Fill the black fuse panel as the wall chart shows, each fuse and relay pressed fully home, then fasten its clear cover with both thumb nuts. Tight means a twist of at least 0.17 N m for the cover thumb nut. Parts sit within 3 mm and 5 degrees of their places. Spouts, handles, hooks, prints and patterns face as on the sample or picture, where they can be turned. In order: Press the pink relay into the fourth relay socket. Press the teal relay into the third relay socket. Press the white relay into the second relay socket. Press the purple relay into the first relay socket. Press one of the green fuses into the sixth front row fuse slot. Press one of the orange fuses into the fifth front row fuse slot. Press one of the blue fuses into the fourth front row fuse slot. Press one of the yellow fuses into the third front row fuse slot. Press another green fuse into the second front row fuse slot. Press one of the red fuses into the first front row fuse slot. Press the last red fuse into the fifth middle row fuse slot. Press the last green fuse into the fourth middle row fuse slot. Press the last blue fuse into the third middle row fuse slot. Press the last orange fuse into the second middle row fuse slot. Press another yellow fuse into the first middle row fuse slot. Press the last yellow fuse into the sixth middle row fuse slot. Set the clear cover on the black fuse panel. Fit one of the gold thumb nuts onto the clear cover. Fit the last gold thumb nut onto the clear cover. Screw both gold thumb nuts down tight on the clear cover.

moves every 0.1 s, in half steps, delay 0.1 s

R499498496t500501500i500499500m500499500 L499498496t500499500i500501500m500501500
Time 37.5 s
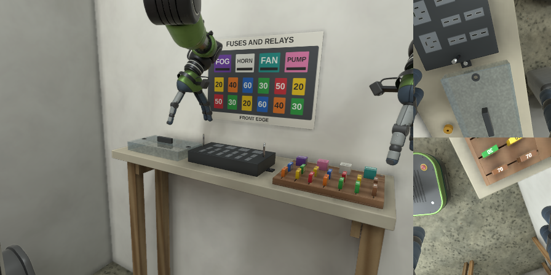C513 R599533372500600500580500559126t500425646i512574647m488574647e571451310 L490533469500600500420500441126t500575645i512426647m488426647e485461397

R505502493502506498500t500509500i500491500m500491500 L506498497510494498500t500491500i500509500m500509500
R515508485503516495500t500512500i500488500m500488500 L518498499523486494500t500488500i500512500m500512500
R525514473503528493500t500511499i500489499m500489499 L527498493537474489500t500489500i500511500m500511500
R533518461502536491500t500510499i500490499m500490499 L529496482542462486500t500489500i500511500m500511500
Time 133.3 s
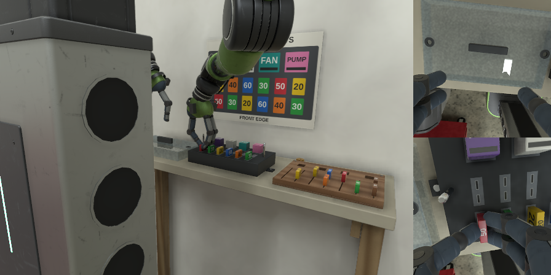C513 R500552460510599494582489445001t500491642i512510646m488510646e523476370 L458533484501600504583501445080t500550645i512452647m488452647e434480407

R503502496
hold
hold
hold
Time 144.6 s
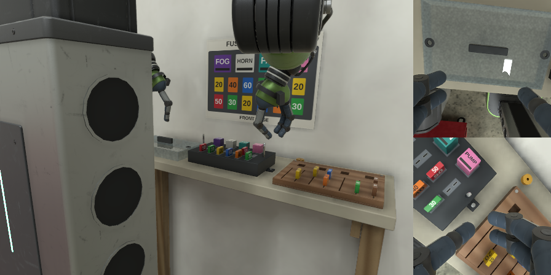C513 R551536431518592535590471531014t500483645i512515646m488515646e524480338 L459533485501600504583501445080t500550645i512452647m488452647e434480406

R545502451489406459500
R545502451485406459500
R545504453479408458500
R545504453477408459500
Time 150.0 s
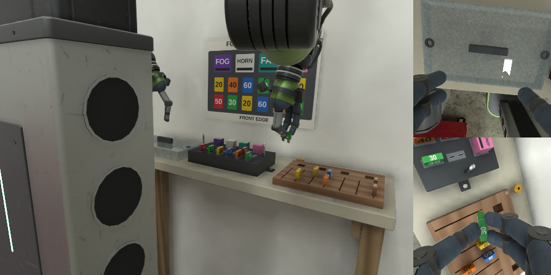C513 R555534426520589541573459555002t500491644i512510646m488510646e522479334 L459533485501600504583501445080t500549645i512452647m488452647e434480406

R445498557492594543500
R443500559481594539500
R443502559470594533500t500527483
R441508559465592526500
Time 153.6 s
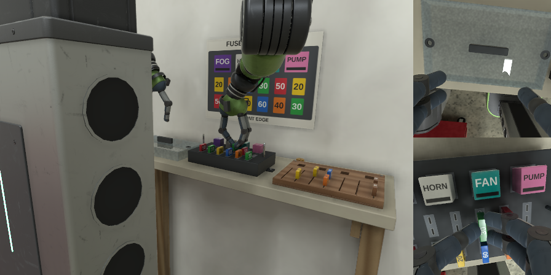C513 R526550454509599494583489445002t500491644i512510646m488510646e528478363 L458534485501600504583501445080t500549645i512452647m488452647e434480406

R501524496
R501528496
R501528494
R501528494t500529481i500476488m500476488
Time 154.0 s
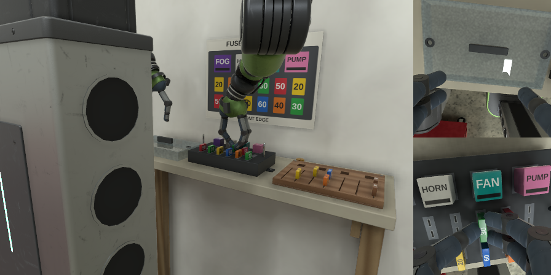C513 R526551455509599494583489445002t500491644i512510645m488510645e528478364 L458533485501600504583501445080t500550645i512452647m488452647e434480406

hold
R503510496
R503502494
R503500494
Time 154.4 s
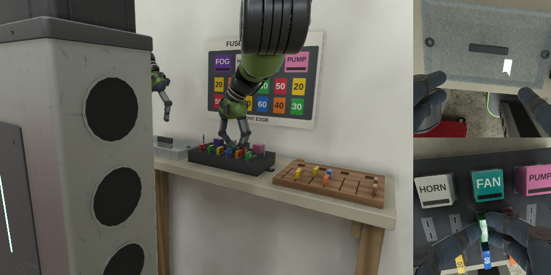C513 R526552455509599494583489445002t500492643i512511645m488511645e528478364 L458533485501600504583501445080t500550645i512452647m488452647e434480407

hold
hold
hold
hold
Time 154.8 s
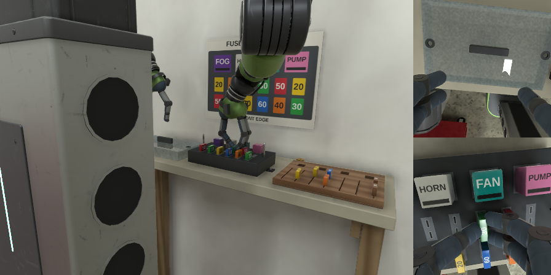C513 R526552454509599494583489445002t500492643i512511646m488511646e528478363 L458534485501600504583501445080t500549645i512452647m488452647e434480407

hold
R501500496t500515493i500487495m500487495
Rt500499500i500499500m500499500
Rt500499500i500501500m500501500
R501498496t500498500i500502500m500502500
R503486496
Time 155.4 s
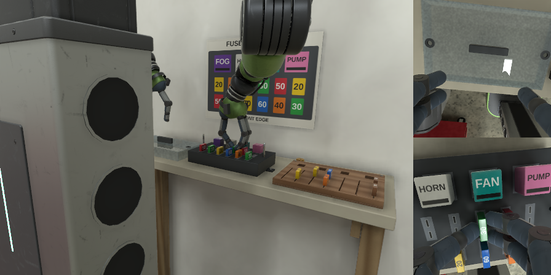C513 R526552454509599494583489445005t500489644i512512646m488512646e528478363 L458533485501600504583501445080t500550645i512452647m488452647e434480406

R505470493
R523454482t500501499
R545446465502500500500
R572450446502500502500t500499500i500501500m500501500
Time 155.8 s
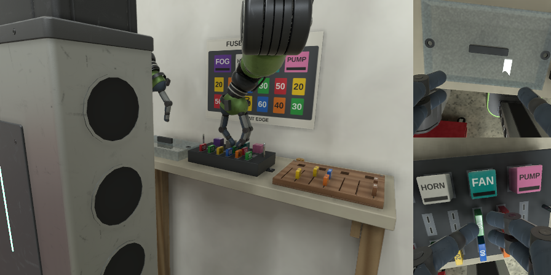C513 R527548454509599494583489445008t500488644i512513646m488513646e528479362 L458534485501600504583501445080t500550645i512452647m488452647e434480406

R593460433503500505500t500496501i500502500m500502500
R607476423503500505500t500496502
R611488420503500505500t500496502
R612498418503502505500
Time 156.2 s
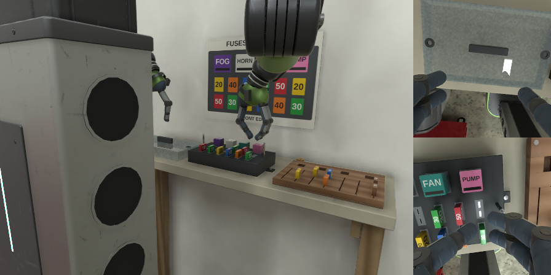C513 R541541444507600496583492445012t500486644i512515646m488515646e529480353 L458533485501600504583501445080t500549645i512452647m488452647e434480406

R611504420503502505500
R611514420503500505500
R611522420503500505500
R609532422501500504500
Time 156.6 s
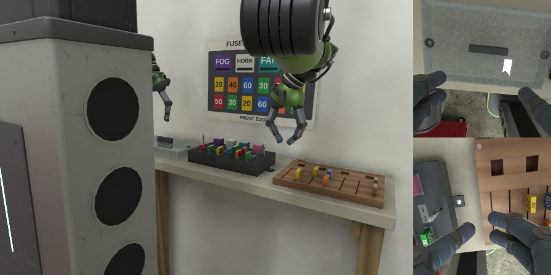C513 R560541430503600499583496444014t500484645i512515646m488515646e528480347 L459533485501600504583501445080t500550645i512452647m488452647e434480406

R602542427501500504500
R586554440
R565560455
R537556472500500500500
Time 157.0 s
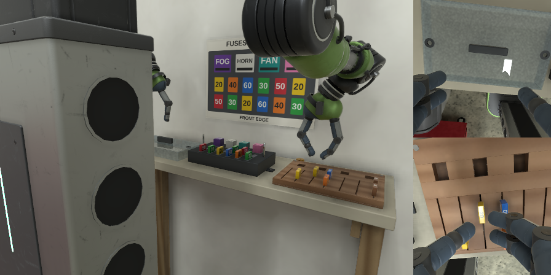C513 R578548418500600500583500444014t500484645i512515646m488515646e531480348 L459533485501600504583501445080t500550645i512452647m488452647e434480406

R517544485
R505526495
hold
hold
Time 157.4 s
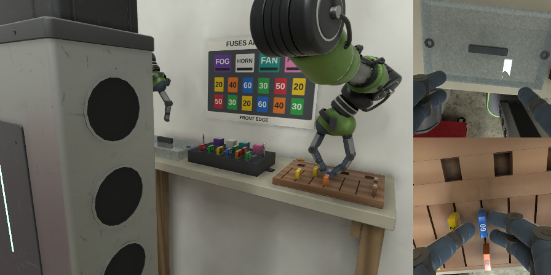C513 R583556414499600500583501444014t500484645i512515646m488515646e534480350 L459533485501600504583501445080t500550645i512452647m488452647e434480406

hold
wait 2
R498500498t500505500i500496500m500496500
R498502498
Rt500505500i500496500m500496500
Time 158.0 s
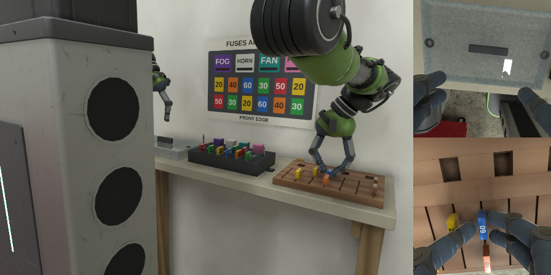C513 R583557414500600500583500444010t500486646i512514646m488514646e534480350 L459533485501600504583501445080t500549645i512452647m488452647e434480406

R498498498t500505500i500496500m500496500
R500486498t500501499i500499500m500500501
R498470500t500513494i500491496m500491496
R488448508t500524486i500482491m500481491
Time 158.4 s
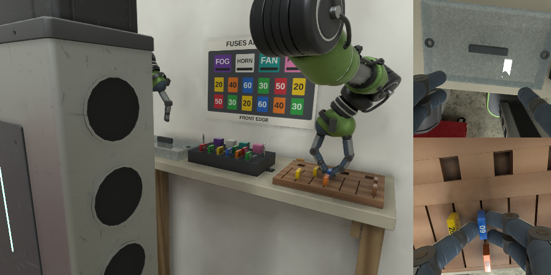C513 R583556414500600500583500444006t500489646i512512647m488512647e533480350 L459533485501600504583501445080t500550645i512452647m488452647e434480406

R473432518t500531480i500475487m500475486
R447426535498500498500t500529481
R422428551i500475487m500475487
R401440564497500495500m500475486
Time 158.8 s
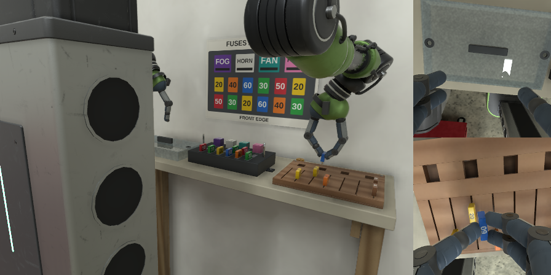C513 R578545418501600500583499444002t500492644i512511646m488511646e531480349 L459533485501600504583501445080t500549645i512452647m488452647e434480406

R394452571497500495500
R388466574497500495500
R387474576497500495500
R387482576497500495500
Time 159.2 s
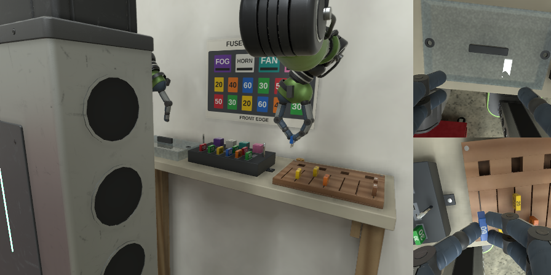C513 R562537429504600497583495444002t500492644i512511646m488511646e529480347 L459533485501600504583501445080t500550645i512452647m488452647e434480406

R387488576497500495500
R385498577497500495500
R385504577499500496500
R387516576499500496500
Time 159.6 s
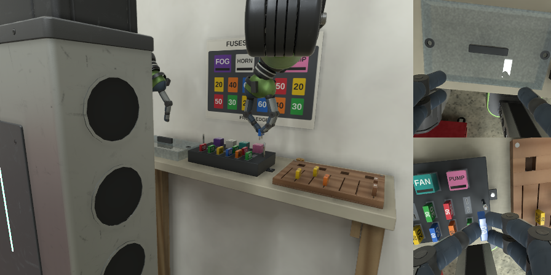C513 R540535444508600494582490444002t500492644i512511646m488511646e529480352 L459533485501600504583501445080t500549645i512452647m488452647e434480406

R392528570
R410542559500500498500t500527483i500474486m500474486
R431552545
R459550527
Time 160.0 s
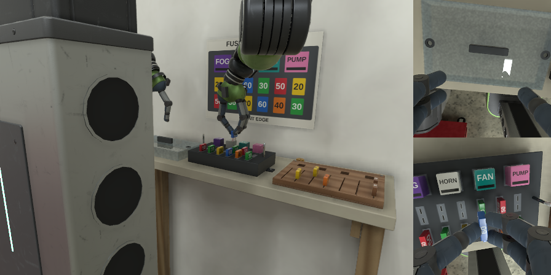C513 R523541456510599493582488444002t500492644i512511646m488511646e528478363 L458534485501600504583501445080t500549645i512452647m488452647e434480406

R482542511
R496526501
hold
hold
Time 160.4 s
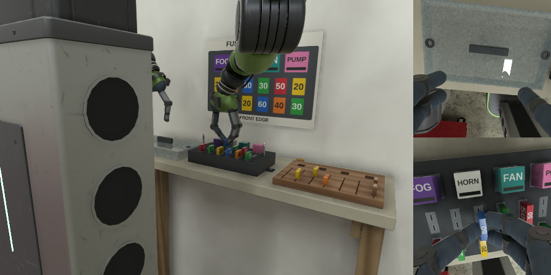C513 R519548459510599493582488444002t500492644i512511646m488511646e527477367 L458534485501600504583501445080t500550645i512452647m488452647e434480406

hold
R500500498500500502500
R498500498501500504500
R498504498
R500508498
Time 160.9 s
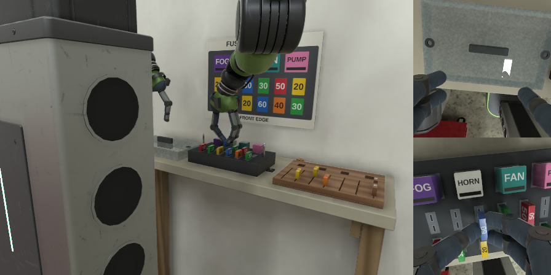C513 R519548459509599494582489444002t500492644i512511646m488511646e527477367 L458534485501600504583501445080t500550645i512452647m488452647e434480406

R500514498
R500516498
R501514496
R501510496
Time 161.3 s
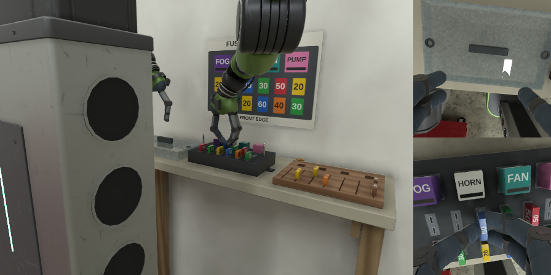C513 R519550459508599494582490444002t500492644i512511646m488511646e527477367 L458533485501600504583501445080t500550645i512452647m488452647e434480406

Rt500526484
hold
hold
hold
